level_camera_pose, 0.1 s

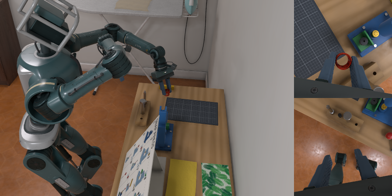R -130 868 1299, 21 96 18, 53 4 -85, 45. L 108 1003 1355, 24 91 -34, -79 -1 -61, 28. Base. Camera 1173, 0 61 79, 100 -1 0
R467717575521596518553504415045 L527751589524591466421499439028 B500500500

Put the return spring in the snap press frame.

L525748578519591462412499453001
